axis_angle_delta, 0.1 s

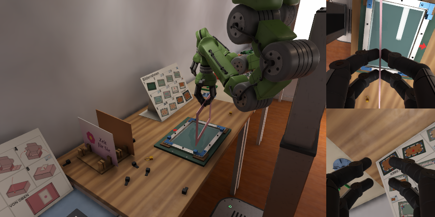R 517 -333 235, 12 -11 -99, 58 81 -1, 24, tips 18 -20 147, 18 20 147, -18 20 146, -18 -20 146. L 284 56 239, 1 -2 -100, 99 16 0, 0, tips 18 5 146, 18 -7 146, -18 -7 146, -18 6 146. Base. Camera -106 913 668, 54 -72 -44, -81 -58 -3

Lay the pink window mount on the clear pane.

right position: 0.1 0.0 0.0; rotation: -0.73 -0.68 0.07 0.1; gripper: 2.4; thumb: 0.0 -0.1 0.0; index: 0.0 0.1 0.0; middle: 0.0 0.0 0.0; ring: 0.0 0.0 0.0
left position: -2.0 -1.5 -1.0; rotation: -0.23 0.16 -0.96 7.6; thumb: 0.0 -1.6 -0.8; index: 0.0 2.3 -1.2; middle: 0.0 2.4 -1.3; ring: 0.0 -2.3 -1.3
base: 0.0 0.0 0.0
